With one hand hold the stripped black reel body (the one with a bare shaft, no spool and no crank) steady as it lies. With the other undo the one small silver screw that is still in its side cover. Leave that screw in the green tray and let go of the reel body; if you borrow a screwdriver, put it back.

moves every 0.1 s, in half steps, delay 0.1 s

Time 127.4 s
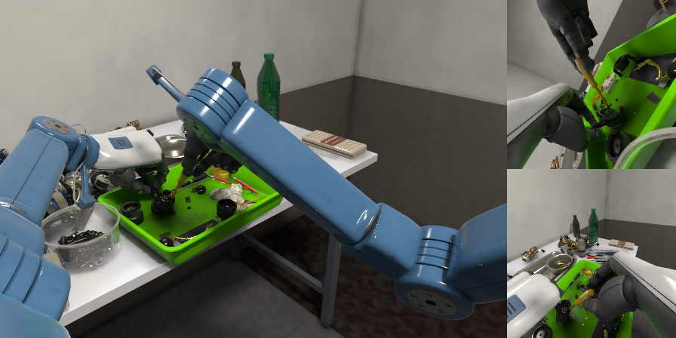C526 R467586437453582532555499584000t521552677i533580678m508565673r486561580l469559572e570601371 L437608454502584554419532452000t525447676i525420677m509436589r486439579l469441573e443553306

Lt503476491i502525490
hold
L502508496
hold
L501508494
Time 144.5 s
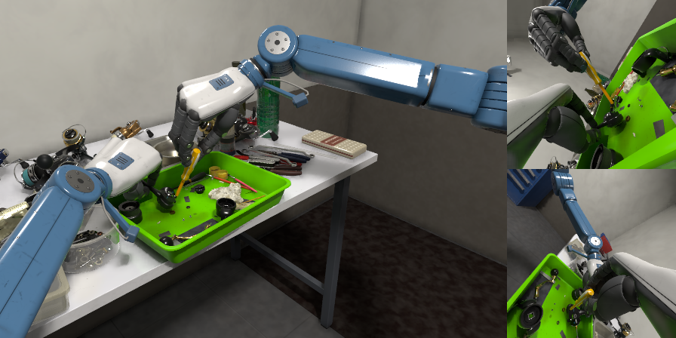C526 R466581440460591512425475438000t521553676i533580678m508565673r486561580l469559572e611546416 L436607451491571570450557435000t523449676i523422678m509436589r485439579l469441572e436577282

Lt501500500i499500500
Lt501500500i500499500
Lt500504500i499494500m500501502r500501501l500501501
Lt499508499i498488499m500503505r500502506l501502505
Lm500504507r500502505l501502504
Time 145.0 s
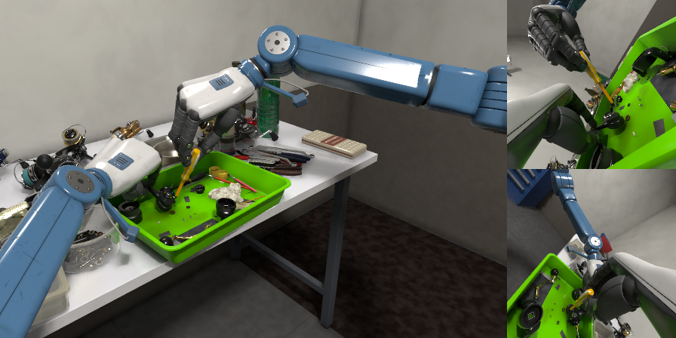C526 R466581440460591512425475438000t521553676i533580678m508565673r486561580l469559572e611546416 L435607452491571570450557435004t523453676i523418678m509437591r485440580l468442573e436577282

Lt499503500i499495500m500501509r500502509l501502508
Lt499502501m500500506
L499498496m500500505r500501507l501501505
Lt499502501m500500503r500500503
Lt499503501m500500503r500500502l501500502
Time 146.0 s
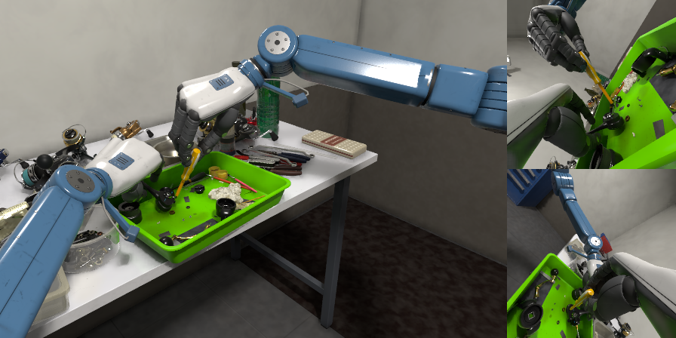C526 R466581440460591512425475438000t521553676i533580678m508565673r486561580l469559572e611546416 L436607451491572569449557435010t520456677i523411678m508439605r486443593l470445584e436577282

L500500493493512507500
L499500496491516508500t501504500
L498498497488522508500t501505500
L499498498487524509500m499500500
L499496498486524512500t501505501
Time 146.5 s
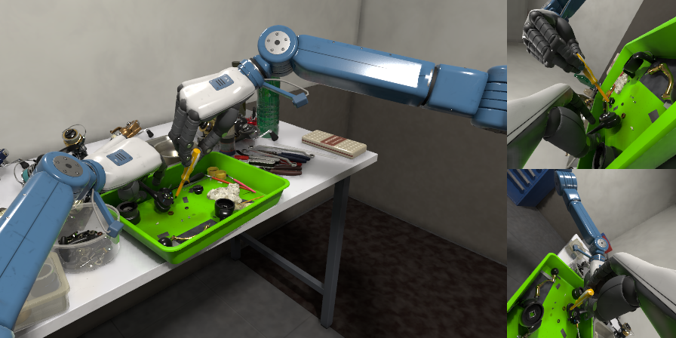C526 R466581440460591512425475438000t521553676i533580678m508565673r486561580l469559572e611546416 L436608451496577564435546440011t521457676i523411678m508439605r486443593l470445584e436570288

L499496498485526513500
Rt505521493 L497492499485524510500
L500490500487520509500t500501500i501500500m499500500
L502492499488516508500t500497499
R501496497 L502494499493510504500t500496499m499500500
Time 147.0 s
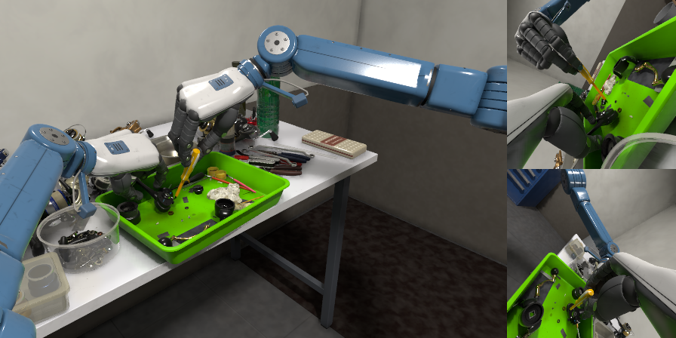C526 R465581440460591512425475438000t521552676i533580678m508565673r486561580l469559572e611546416 L436608451501584555420533450013t522460677i524411678m507439605r486443593l470445584e439558300

L501494497497504502500i501499501
Li501499500
hold
Lm499500500
L503496498
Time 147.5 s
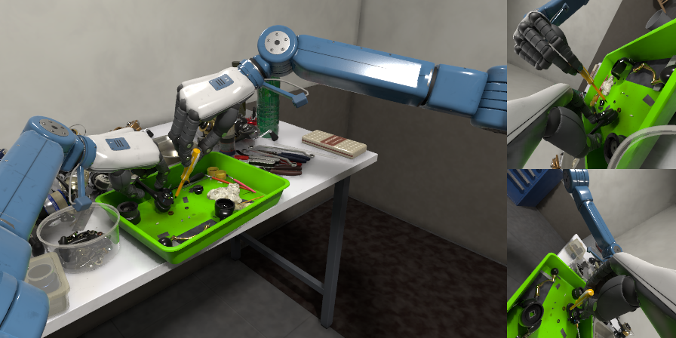C526 R465581440460591512425475438000t521552676i533580678m508565673r486561580l469559572e611546416 L436608451501585553419532451011t522457676i525411678m506439605r486443593l470445584e440556302

L507496503
L506496505
L505496504
R501496497 L504496502t500493499i500504499m500500499r500500499l500500499
L503494505t501485496i501512496m501500496r500500496l500499497e518476526
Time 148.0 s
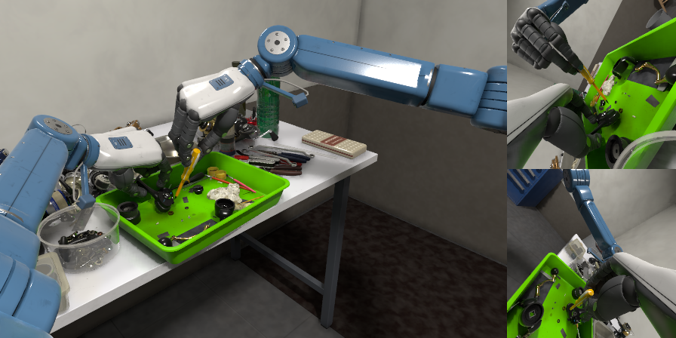C526 R465581440460591512425475438000t521552676i533580678m508565673r486561580l469559572e611546416 L437608453501585553419532451009t522455676i526412677m506438605r486443593l470445584e442554305

L503494505t500501501i498499501m501500501r500500501l500500501e516470528
L503494505t500499500i498499500m501500501r500500501l501500501e519472528
L504496502t500494498i499506498m501499497r500499497l501499498e521478527
L504496502t499504501i499497501m500500501r500500501l500500501e522480526
L503494501t499508502e521480524
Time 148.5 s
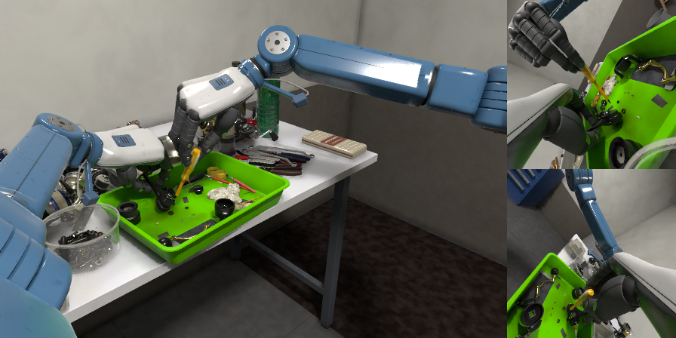C526 R466581440460591512425475438000t521552676i533580678m508565673r486561580l469559572e611546416 L438608455501585553419532451000t522446674i524419675m508438602r486442591l470444582e443550307

L504494499i498493502m500500503e520480523
Lm501500501e515484519
hold
hold
hold
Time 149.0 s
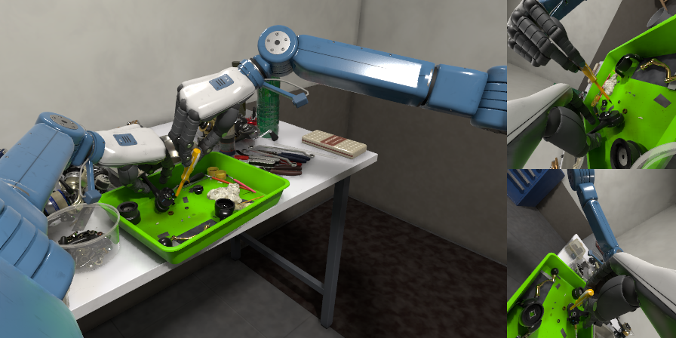C526 R466581440460591512425475438000t521552676i533580678m508565673r486561580l469559572e611546416 L438608456501585553419532451009t521456677i523411678m508439606r486443594l469445585e443548309

hold
hold
hold
L502494492
Lt500501500
L503496493
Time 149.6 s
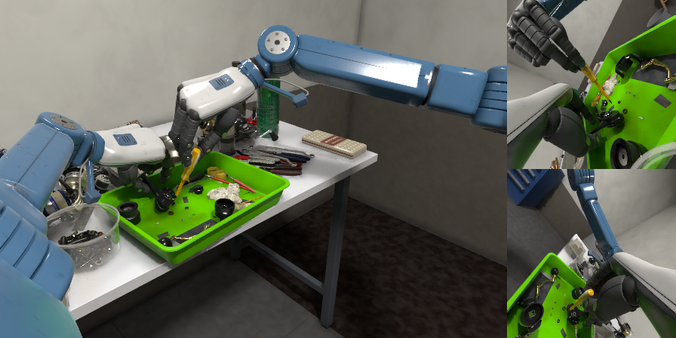C526 R466581440460591512425475438000t521552676i533580678m508565673r486561580l469559572e611546416 L438608456501585553419532451010t521456677i523411678m508439606r486443594l469445585e443548308

hold
hold
L500498493502498499500t500498500i500501500m499500500
L498502489503494498500t500497500i500502500
L495502486508492497500t501490498i502509498m500500497r500500497l501500498
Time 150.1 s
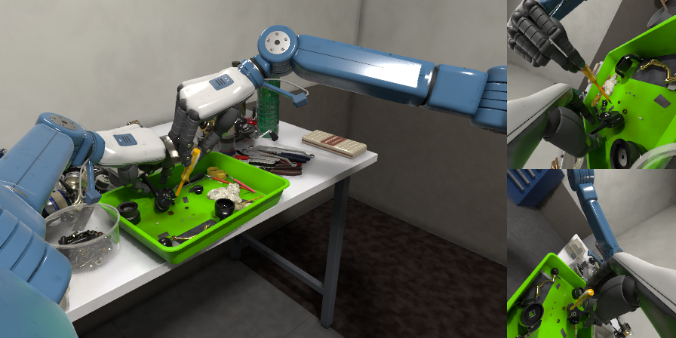C526 R466581440460591512425475438000t521552676i533580678m508565673r486561580l469559572e611546416 L438608456501584554419532451010t521457677i523411678m508439606r486443594l469445585e443549308

L494498485511490498500t502483495i503516495m500501495r500500496l501499496
L495496486512488497500t500499500i500501500m500500501r500500501l501500500
L497496485513488494500t499508502i499492502
L498496487513488494500m500499503
L497494488511490495500i499496501l500500501
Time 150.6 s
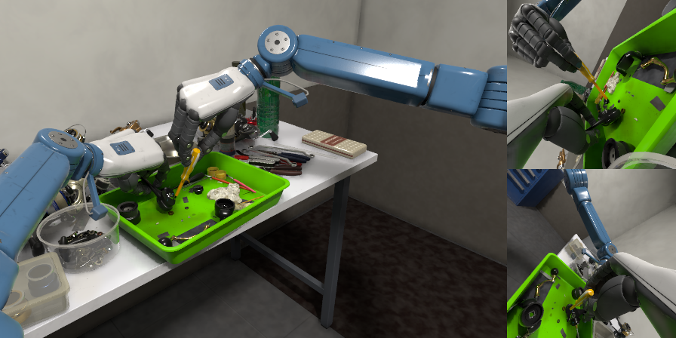C526 R466581440460591512425475438000t521552676i533580678m508565673r486561580l469559572e611546416 L437609454498580560425539446001t522450676i524417677m508439605r486443593l470445584e435558297

L499496488508492497500
L499496491506494498500t500499500
L501498494
Lt500499500
hold
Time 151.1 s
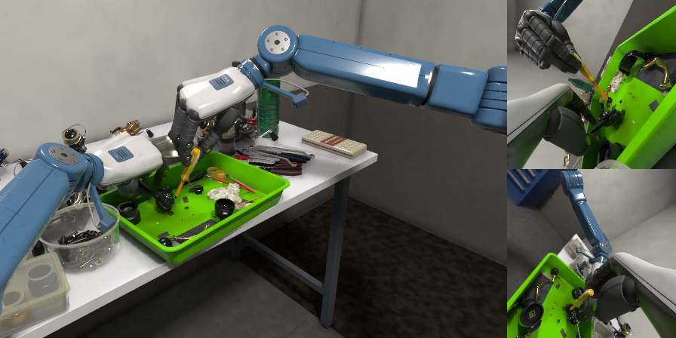C526 R466581440460591512425475438000t521552676i533580678m508565673r486561580l469559572e611546416 L436608453496576565430544443006t521454677i523413678m508438606r486443594l470445585e433564291

hold
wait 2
L501496497
L500496500
hold
hold
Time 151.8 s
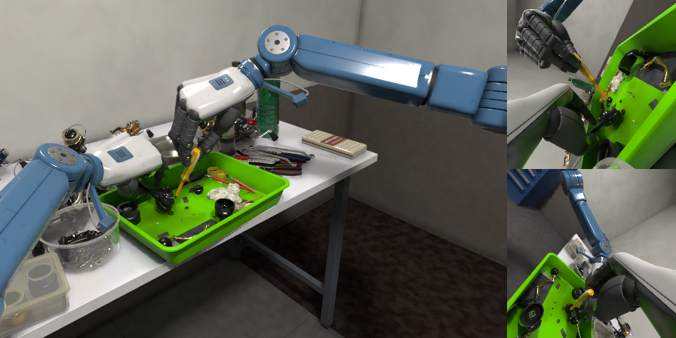C526 R466581440460591512425475438000t521552676i533580678m508565673r486561580l469559572e611546416 L436608453496576565430544444006t521454677i523413678m508438606r486443594l470445585e433564291

hold
L502498499492496503500
L503502501485494506500
L504500499481494508500
L503498498483492507500
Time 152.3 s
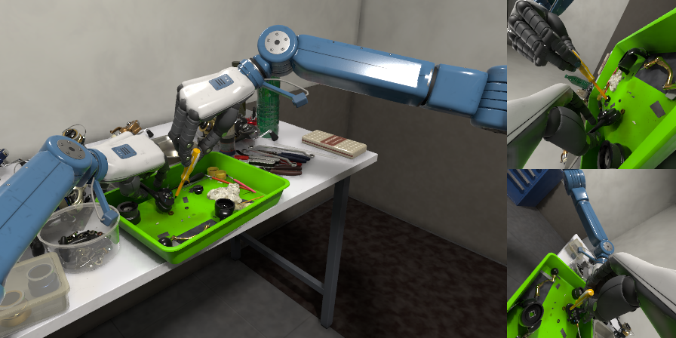C526 R466581440460591512425475438000t521552676i533580678m508565673r486561580l469559572e611546416 L436609453492581559431538439006t521454677i523413678m508438606r486443594l470445585e433560293

L500494493489492505500
L500492486497494502500t500498500i499501500
L498490482502490499500i499502499r500500499l500500499
L498490482505484497500t501492498i501508498m500500497r500500497l500500497
L500490486507482496500t500499500i501500500m500500499r500501500l501500500
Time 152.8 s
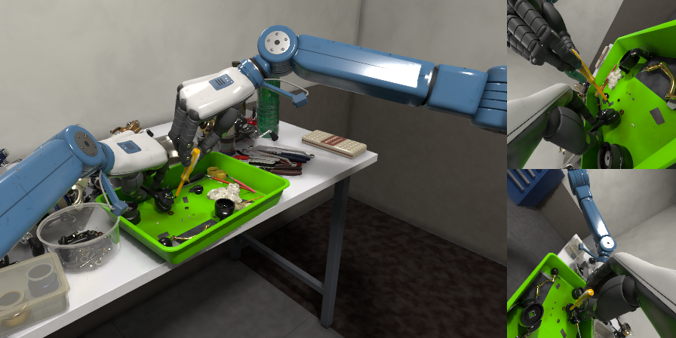C526 R465581440460591512425475438000t521552676i533580678m508565673r486561580l469559572e611546416 L436609451485584553436532431003t522452676i523415677m508438605r486443593l470445584e428554292

L501492487505482497500t500496499i501503499m500500499r500500499l501500500
L502492492503486498500t500493498i500506498m500500495r500500496l501499497e489486495
L502492496504490499500m500500495e496490501
Lm501500495r500500496l501499496e504500502
L503498493i500504499m501500496r500499496l501499497
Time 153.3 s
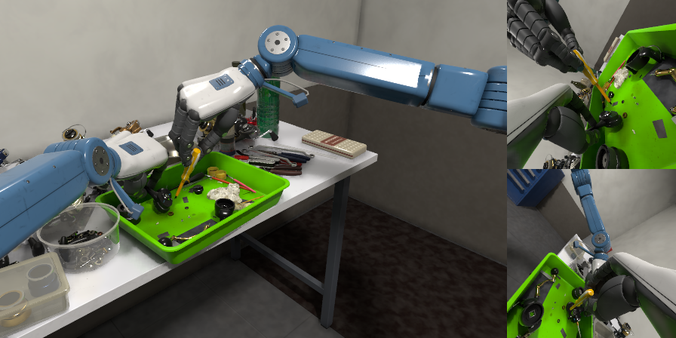C526 R466581440460591512425475438000t521552676i533580678m508565673r486561580l469559572e611546416 L435608450480582554446537424000t521447675i523419676m509438599r486443588l470443580e422551287

Lt501496499i500503499m501500496r500499496l500499497
Lm500500496r500499496l500499497
L502496496t501498500i500502500m500500496r500499496l500499497
Li500501500m500499496l500499497
Li500502500m500499498r499498499l500500499
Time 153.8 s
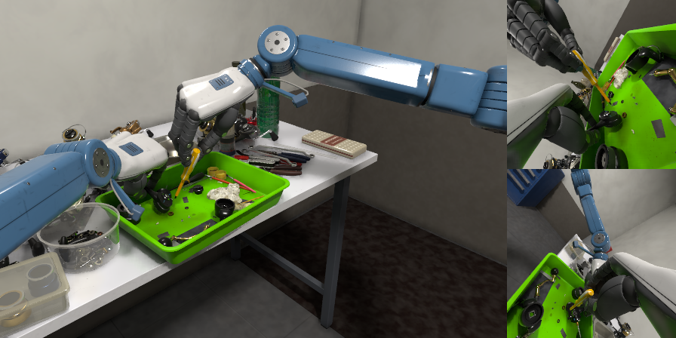C526 R465581440460591512425475438000t521552676i533580678m508565673r486561580l469559572e611546416 L435608450480582554446537424000t521448676i523418677m509437593r486442583l470442575e422551286

Lt502493498i501506498
Lt502491497i501508497m500500499r499498499l500500499
Lt502491497i501508497m500500498r500499498
Lt501490497i501509497r500499498l500499498
L501496497500502500500r500499498
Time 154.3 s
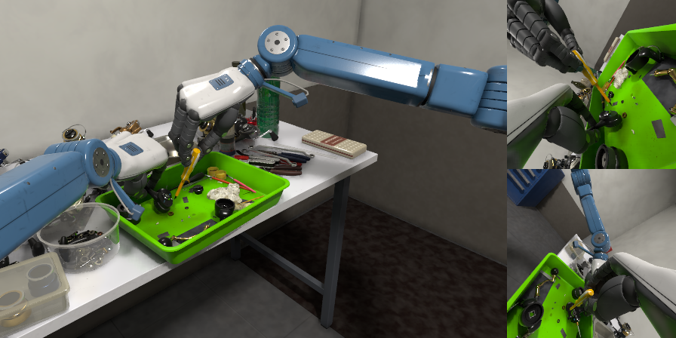C526 R466581440460591512425475438000t521552676i533580678m508565673r486561580l469559572e611546416 L435608450480582554446537424000t521447675i523419677m510437590r486440581l469441573e422551286

L501496497500504500500m500499499
L499498498500508500500
L496496501500514500500
L494496502500520500500e530522523
L495496503500524500500
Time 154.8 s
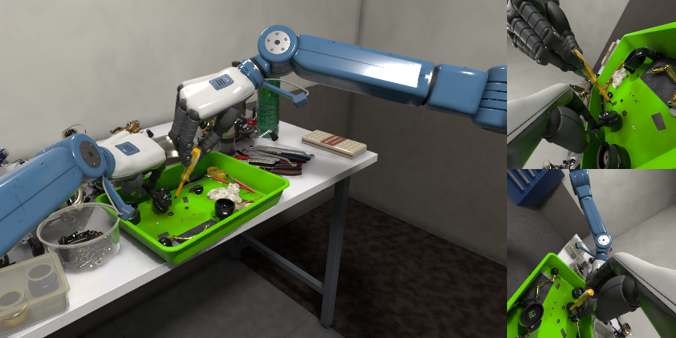C526 R466581440460591512425475438000t521552676i533580678m508565673r486561580l469559572e611546416 L435608450485582555440537429000t521447675i523419677m510436589r486439580l469441572e424553288

L496496505500524500500
L498496504500524500500
L498496504500522500500
L498498504500520500500
L499498503500518500500
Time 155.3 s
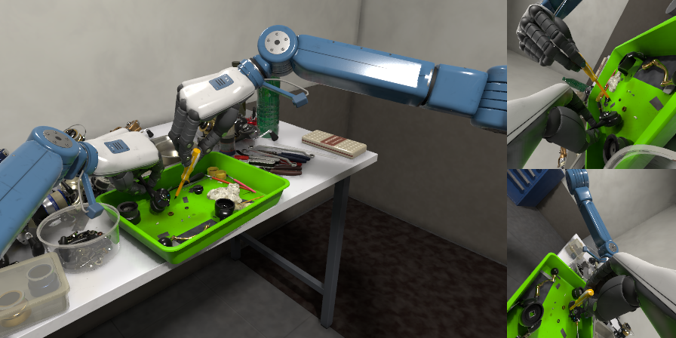C526 R466581440460591512425475438000t521552676i533580678m508565673r486561580l469559572e611546416 L435607453499582558425537446000t521446675i523420677m510436589r486439580l469441572e434555297

L500496500498514501500
L502496499498508501500
L502496499498506501500
hold
hold
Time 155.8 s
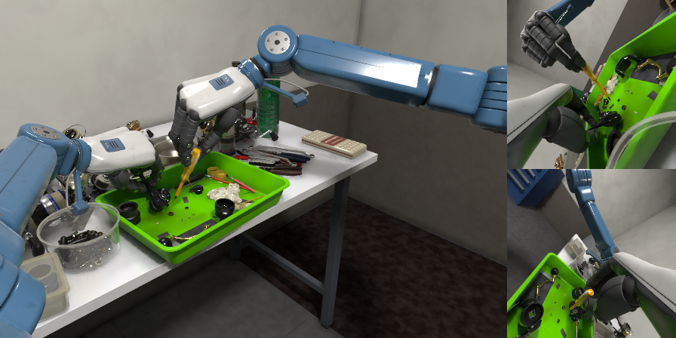C526 R466581440460591512425475438000t521552676i533580678m508565673r486561580l469559572e611546416 L435607453505582558420537453000t521446675i523420677m510436589r486439580l469441572e439552303

hold
hold
L503498493
L507500493
L507502493
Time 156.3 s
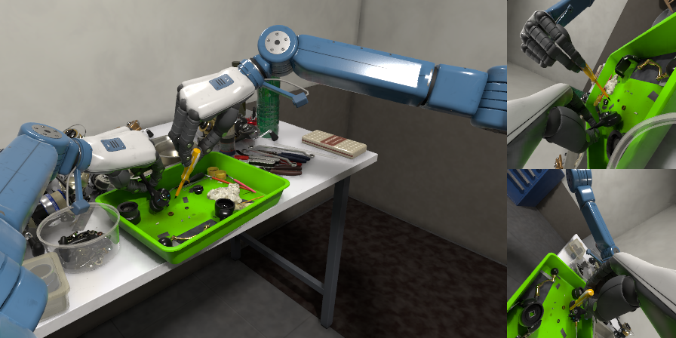C526 R466581440460591512425475438000t521552676i533580678m508565673r486561580l469559572e611546416 L435608453504582557420537453000t521445675i523421676m510436589r486439580l469441572e439552304

L507500496t500498499i500503499m500501501l501500501
L505498494t500505501i500496501m499499504r500502505l500501502
L503500493t500509502i499491502m499502509l501503507
L500500493502498499500t500511502i498489502m500501506r500504506l500502505
L498498494503496498500i499494501m500500503r500503505
